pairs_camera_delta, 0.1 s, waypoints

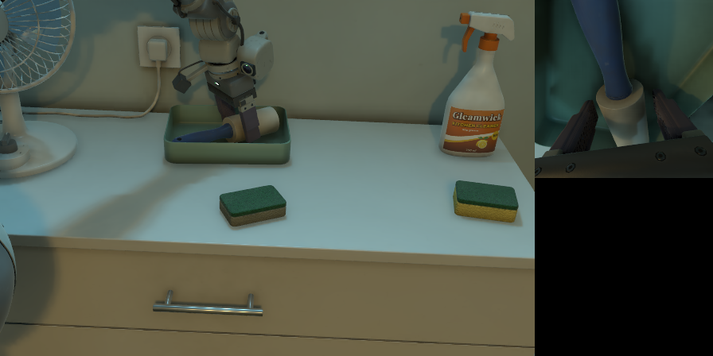R -52 -100 1218, 18 77 62, -56 -43 70, 73. Camera 557, 3 -87 -50

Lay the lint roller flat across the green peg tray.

position x=+2 y=-43 z=-25 rotation rx=-0.2 ry=-0.8 rz=-0.5 grip=+21
